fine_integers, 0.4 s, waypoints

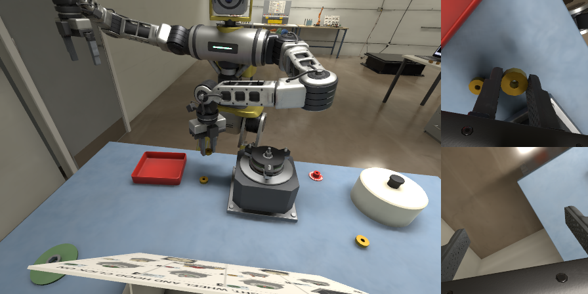R 350 -420 332, 0 0 -100, 7 100 0, 110. L 353 52 81, -1 0 -100, -80 60 0, 28. Base. Camera 870 303 498, -76 -30 -57, -38 92 2
35014,-42015,33178,1141,31356,19,11000,35259,5189,8117,13988,-28066,-2,2827,0,0,0

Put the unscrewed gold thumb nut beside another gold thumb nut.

35013,-42013,33170,1140,31358,19,11000,35229,4973,2219,13913,-28141,97,1980,-20,0,3
